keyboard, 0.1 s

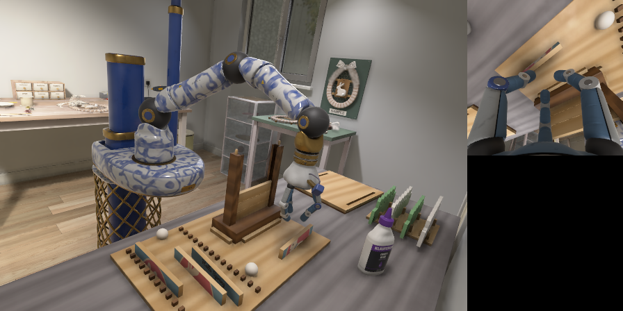R 202 355 634, -1 100 1, -94 -1 35, 35, tips 0 -26 147, 22 12 147, -22 13 147. Base. Camera 1277, 3 31 95, 99 -11 0

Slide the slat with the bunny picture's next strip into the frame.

> d2 f7 s2 e5
